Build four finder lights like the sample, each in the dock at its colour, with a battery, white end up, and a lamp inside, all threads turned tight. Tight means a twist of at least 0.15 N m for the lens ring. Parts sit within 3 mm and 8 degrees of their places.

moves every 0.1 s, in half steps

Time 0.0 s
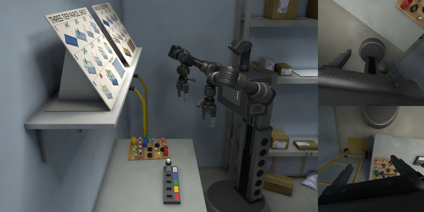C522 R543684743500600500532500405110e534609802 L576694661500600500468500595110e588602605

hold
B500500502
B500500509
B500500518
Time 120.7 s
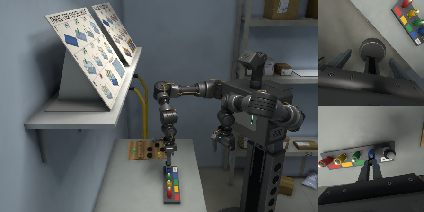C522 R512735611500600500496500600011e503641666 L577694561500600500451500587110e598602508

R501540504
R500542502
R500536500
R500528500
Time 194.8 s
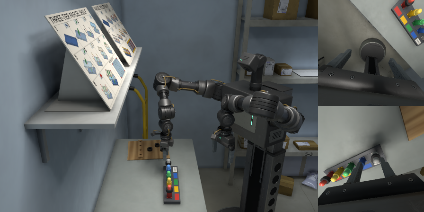C522 R508734627500600499521501598051e504630675 L577694561500600500451500587110e599603508

R497504595502458500500e498520601
R497506595500460500500e504528602
R497506595500460500500e510524599
R497510593500460500500
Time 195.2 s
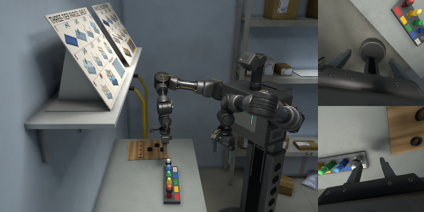C522 R507735645500600499493501600051e504634696 L577694561500600500451500587110e599602508

R498522591500458500500e520528591
R496528591502458500500e523540594
R496530591502458500500e527536584
R496530589500458500500
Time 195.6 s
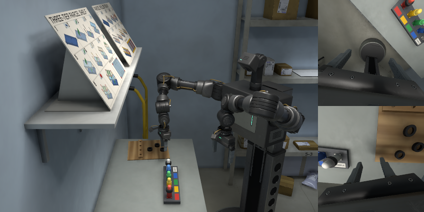C522 R506739661500600500469500595051e508641714 L577694561500600500451500587110e599603508

R498534589500460500500e537530586
R496534589500460500500e540534581
R496534587500460500500
R497538585500458500500
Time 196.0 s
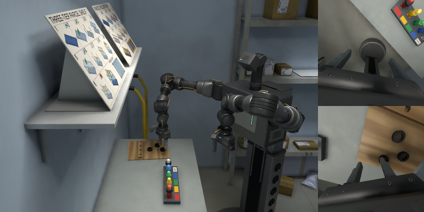C522 R505747681500600500441500581051e516646730 L577694561500600500451500587110e599602508

R498540579500460500500
R499536559502470500500e530526538
R498528534500482500500
R499518514500492500500
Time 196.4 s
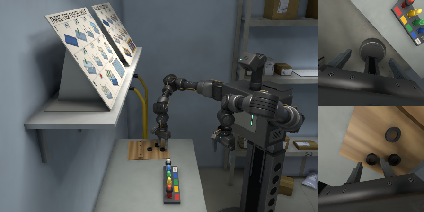C522 R505754691501600500427501569051e522651739 L577694561500600500451500587110e599603508

R499506504
hold
hold
hold
R500512500
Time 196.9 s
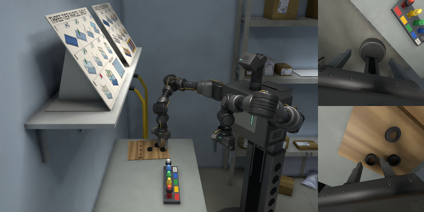C522 R505754692500600500427500569051e523651739 L577694561500600500451500587110e599603508

R500526500
R500534502
R500530500
R502518502
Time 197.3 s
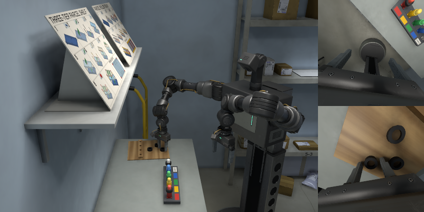C522 R505760692501600500427500569051e522653737 L577694561500600500451500587110e599603508

hold
R500500500
hold
hold
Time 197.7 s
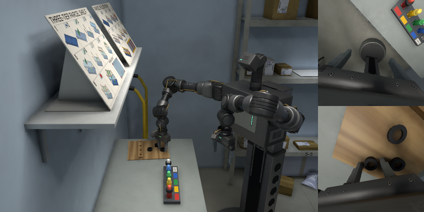C522 R505761692500600500427500569051e521654737 L577694561500600500451500587110e599603508

R500500500500500500480
hold
hold
hold
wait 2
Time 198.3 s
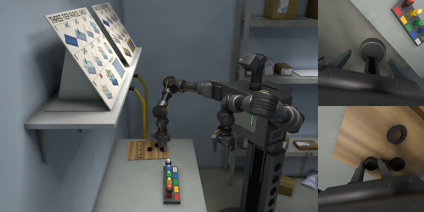C522 R505761692500600500427500569037e521654737 L577694561500600500451500587110e599603508

R500492500
R500476500
R502456488500492500500
R503442470500480500500
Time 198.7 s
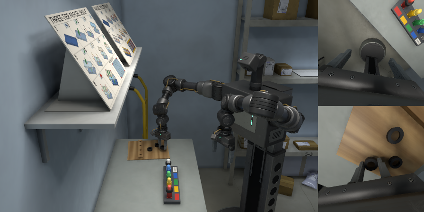C522 R505756691500600500426500567037e522652738 L577694561500600500451500587110e599603508

R504440446500470500500
R503444425500462500500
R504452413502458500500
R504460409502456500500e453476422
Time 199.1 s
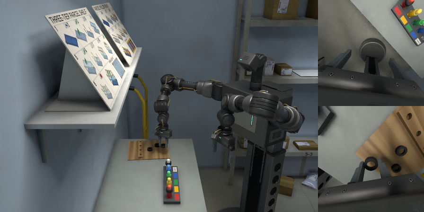C522 R506745676500600500410500545037e517648731 L577694561500600500451500587110e599603508

R503464407500456500500e455474414
R505466407500458500500
R505466405498458500500
R507466408500458498500
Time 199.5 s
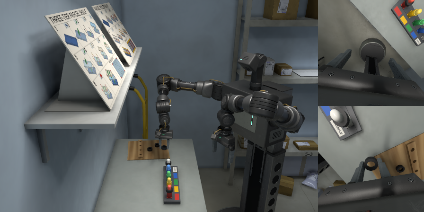C522 R506739660500600500402500520037e508643714 L577694561500600500451500587110e599602508

R505470407500458498500
R505476403500458500500
R505486403500458500500e481484405
R506490401498456500500e486484400
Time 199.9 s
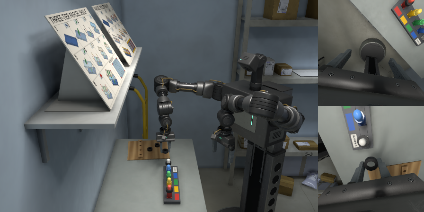C522 R508734639500600501401500487037e503640696 L577695561500600500451500587110e599603508

R504494401498458500500
R504494399498458502500
R506498401500458502500
R505494403500458500500
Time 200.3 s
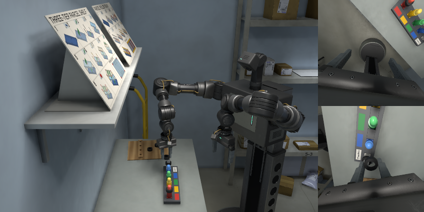C522 R508733621500600500407500462037e502638676 L577694561500600500451500587110e599602508

R506494401500458500500
R506494399500458500500
R504494399500458500500
R504494401498458500500
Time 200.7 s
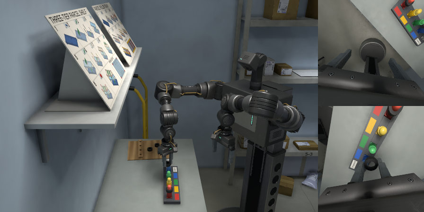C522 R510732599500600501424501435037e505637656 L577694561500600500451500587110e599602508

R505498403498458502500
R505502403498458502500
R505508418500464500500
R503516442500474500500
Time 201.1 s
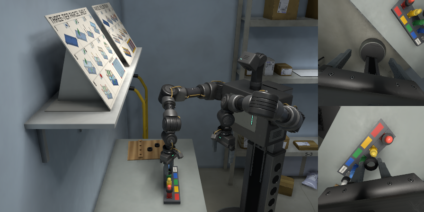C522 R511732582500600500444500417037e511638639 L577694561500600500451500587110e599602508

R502516468500486502500
R500510488
hold
hold
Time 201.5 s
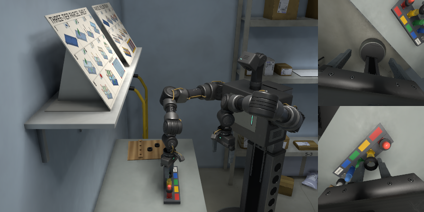C522 R511734579499600500448500415037e514639634 L577694561500600500451500587110e599602508

hold
R500516500
R498534502
R499548504
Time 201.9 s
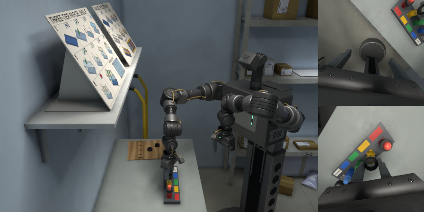C522 R510738579500600500447500415037e514641634 L577694561500600500451500587110e599602508

R500548502
R500540500
R500532500
hold
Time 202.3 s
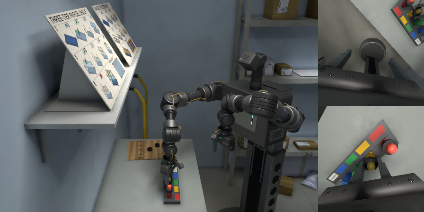C522 R511746579500600500447500415037e514647633 L577694561500600500451500587110e599602508

R500506500
hold
hold
R500506500500546498500
R500506500500592500500
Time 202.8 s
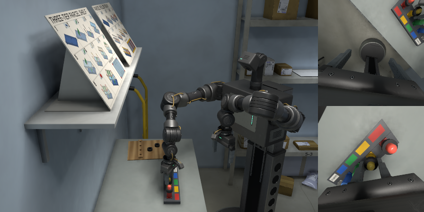C522 R511746579500600500446500416037e514648633 L577694561500600500451500587110e599602508

R500506502500618500500
R500506502500622500500
R500506502500624500500e499514506
R500506502500626500500e499506504
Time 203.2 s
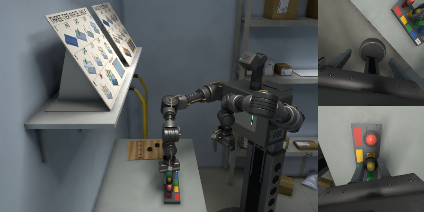C522 R511746579500600500401500489037e513652635 L577694561500600500451500587110e599602508

R500506502500622500500e499504504
R500506502500624500500e500502502
R500506500500624500500
R500506500500624500500e500504498
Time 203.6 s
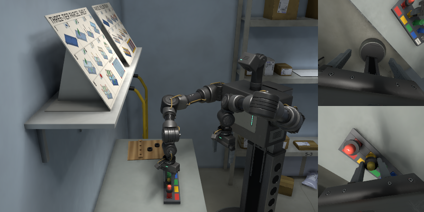C522 R511746579500600500425500566037e513653635 L577694561500600500451500587110e599603508

R500506500500624500500e500502498
R500506500500624500500e500498498
R500506500500624500500e500502500
R500504500500622500500e500506502
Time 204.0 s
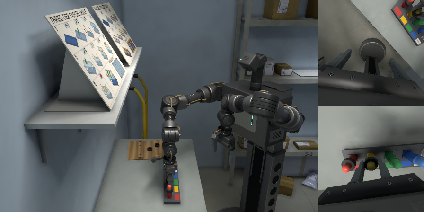C522 R511746579500600500488500599037e513652635 L577694561500600500451500587110e599603508

R500504500500624500500e500502500
R500504500500626500500e500506502
R500504500500626500500e500502500
R500504500500626500500e500502500
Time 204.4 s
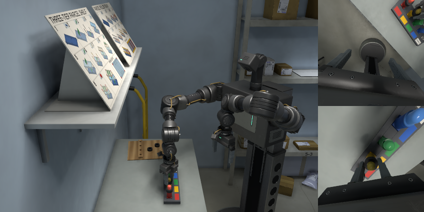C522 R511746579500600500573500568037e513653635 L577694561500600500451500587110e599603508

R500502500500624500500e500504502
R500502500500624500500e500498500
R500502500500622500500e500500500
R500502500500624500500e500500500
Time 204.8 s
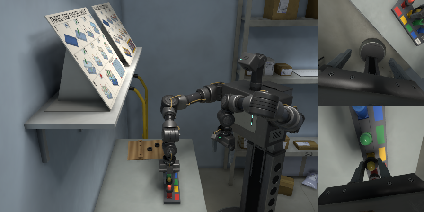C522 R511746579500600500600500492037e513653635 L577694561500600500451500587110e599603508

R500502500500624500500e500498498
R500502500500616500500
R500500500500576500500
R500500500500532500500
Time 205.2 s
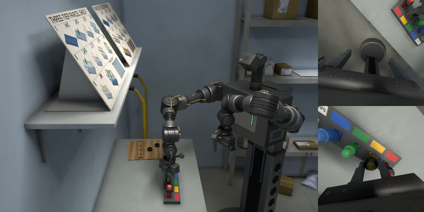C522 R511746579500600500569500427037e513654635 L577694561500600500451500587110e599603508

hold
hold
R498500500500500500510
hold
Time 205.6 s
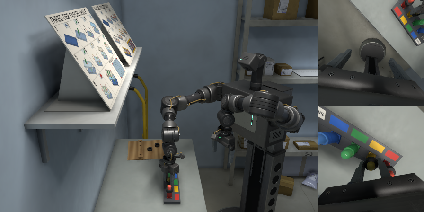C522 R511746579500600500566500425037e513654635 L577694561500600500451500587110e599603508

hold
hold
hold
hold
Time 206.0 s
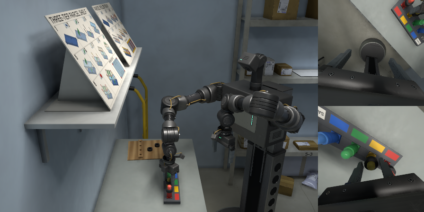C522 R510746579500600500566500425047e513654635 L577694561500600500451500587110e599603508

hold
R502500500
R502500500500492500500
R500500500500454500500e501484494
R500500500500410500500
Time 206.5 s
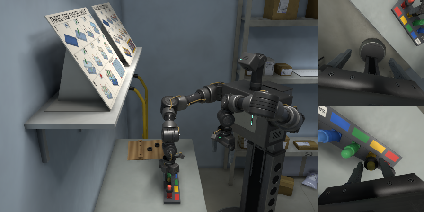C522 R510746579500600500574500433047e513653635 L577694561500600500451500587110e599603508

R500498500500384500500
R502498500500378500500e504466489
R500500502500378500500
R500500502500378500500
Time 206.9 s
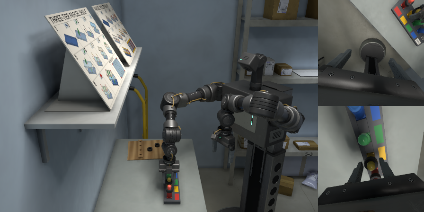C522 R510746579500600500600500507047e514647633 L577694561500600500451500587110e599602508

R500500500500378500500
R500498500500378500500
R500500500500378500500
R500500500500378500500e500490498
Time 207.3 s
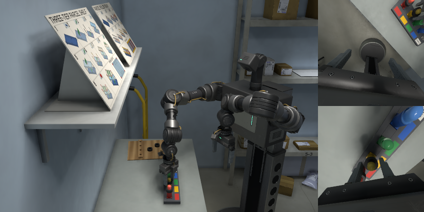C522 R510746579500600500562500579047e516642631 L577694561500600500451500587110e599603508

R502500500500378500500
R500500500500378500500e500502500
R500498500500378500500e497504504
R500500500500378500500e497506504
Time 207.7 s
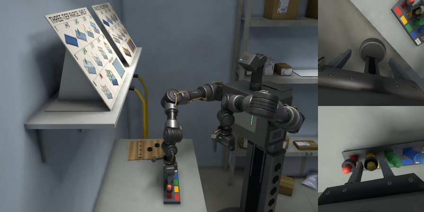C522 R511746579500600500484500599047e516642631 L577694561500600500451500587110e599603508

R500500500500378500500e500502500
R500500500500376500500e498498502
R500500500500378500500e500498500
R500500500500378500500e500496500
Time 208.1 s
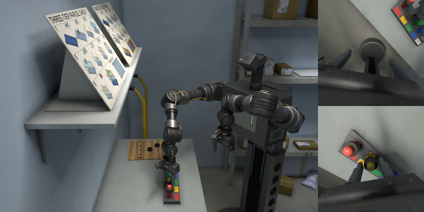C522 R510746579500600500422500563047e516642631 L577694561500600500451500587110e599602508

R500500500500376500500e500498500
R500498500500378500500e497502504
R500498500500376500500e497502504
R500500500500378500500
